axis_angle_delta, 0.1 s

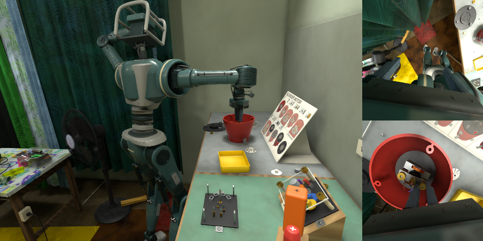R 416 -330 142, 0 0 -100, -23 -97 0, 17. L 247 251 523, 0 0 -100, 0 -100 0, 110. Base. Camera -626 -987 541, 63 71 -30, 73 -68 -8

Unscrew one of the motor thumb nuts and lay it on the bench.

right position: 0.0 0.1 0.0; rotation: 0.00 0.00 1.00 7.5; gripper: 0.8
left position: 0.0 0.0 0.0
base: 0.0 0.0 0.0
